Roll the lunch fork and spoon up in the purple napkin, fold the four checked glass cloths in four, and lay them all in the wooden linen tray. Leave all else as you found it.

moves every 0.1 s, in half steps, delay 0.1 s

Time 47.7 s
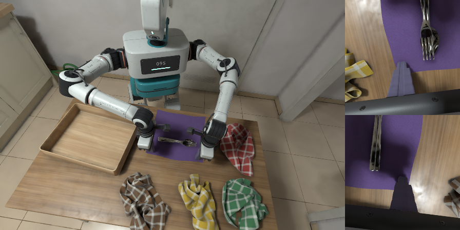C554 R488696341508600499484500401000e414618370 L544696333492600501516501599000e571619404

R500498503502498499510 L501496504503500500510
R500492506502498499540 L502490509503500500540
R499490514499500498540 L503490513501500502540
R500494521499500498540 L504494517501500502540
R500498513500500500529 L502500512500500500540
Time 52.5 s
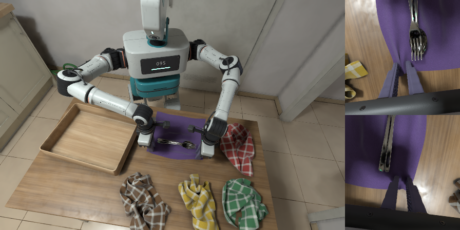C554 R488696344509600498484500401018e413617370 L545696336491600502515500599018e574618405

hold
hold
hold
R500508500501500502493 L501510502503500500493
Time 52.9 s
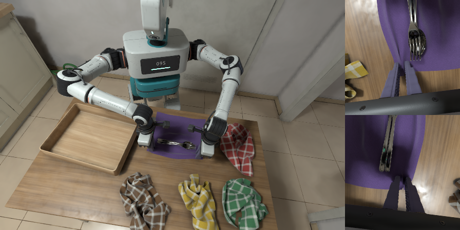C554 R488696344509600498484500401014e413617370 L545696336491600501515500599013e574617405

R500508500501500502493 L501510502503500500493
R499510498500500500495 L500510500502502499495
hold
hold
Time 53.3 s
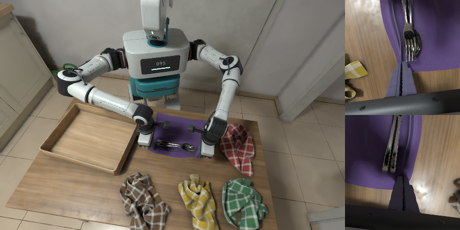C554 R489696344509600498484500401002e413617370 L545696336492600502516500599003e574617405

hold
L500512500
R499508498
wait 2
R500500503498500501500 L501504502497500503500
R500492506494500502500 L500496503494500502500
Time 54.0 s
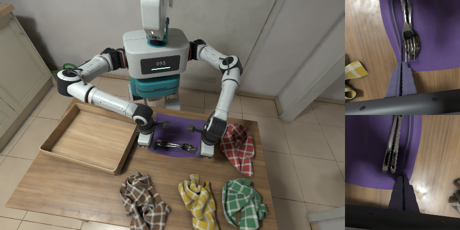C554 R488696344509600498484499401002e413617370 L545696336491600501516501599003e575617406

R501484507491500502500 L500488506491498502500
R502480509491500502500 L501482507490498501500
R502482512491500502500 L502482509490500501500
R502482512491500502500 L502482509491500502500
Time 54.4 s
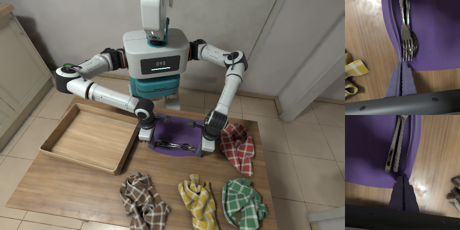C554 R489693346508599492484493401002e412615371 L545693337490599495515507599002e579613409

R502484512491500502500 L503482510491500502500
R503484510491500502500 L502484512491500502500
R502484512491500502500 L502484512491500502500
R502486512491500502500 L502484512493500501500
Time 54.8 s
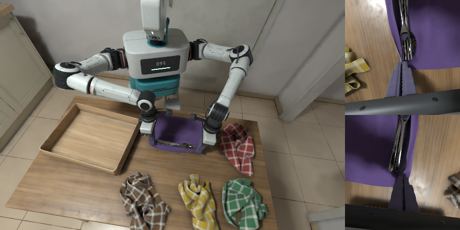C554 R489689349506599484485485402002e412610373 L545689340489598487515515598002e585608415

R502488512491500502500 L502486512493500501500
R502490512491500502500 L503490513491500502500
R502492514491500502500 L503492513491500502500
R502494514491500502500 L502492514491500502500
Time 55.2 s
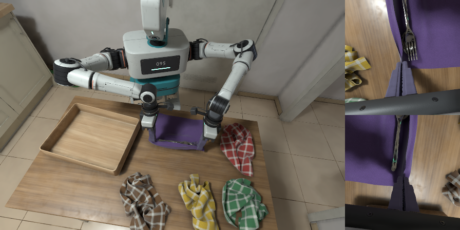C554 R490686352505597477485478404002e413607375 L546687343488597480515521597002e589605420

R502494512493500501500 L502494514491500502500
R502492512493500501500 L503494513491500502500
R502492514491500502500 L502492512491500502500
R502494514490500501500 L503492513490500501500
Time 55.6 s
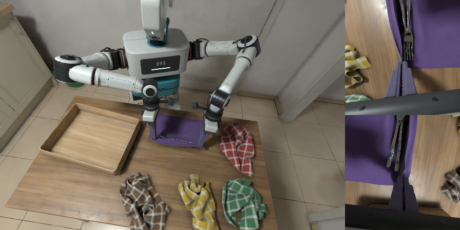C554 R490685354504596471485472405002e414604376 L546685346486596474514528595002e594603426

R503494513490500501500 L502494514490500501500
R502496514491500502500 L502496514493500501500
R502496514491500502500 L503496513493500501500e521504522
R503498513491500502500 L502498514491500502500e525510523
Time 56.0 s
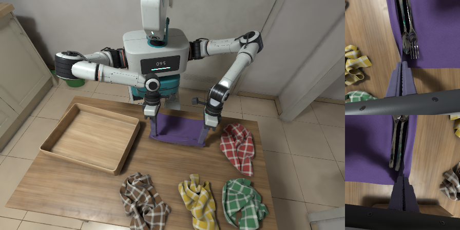C554 R491684357503594465485466407002e416602377 L547684348486594468514534593002e596601430

R502500514491500502500e515484508 L503500516491500502500e522506523
R502500514491500502500e515482508 L502498514491500502500
R502498514493500501500 L502500514491500502500
R502500514493500501500 L503500513493500501500e520508520
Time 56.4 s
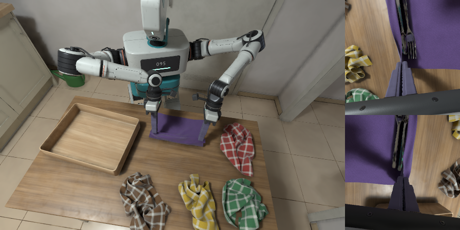C554 R491683361502591458486459410002e419598379 L547684352485591461514541590002e602602436

L502500509494500500500
R501500502
hold
hold
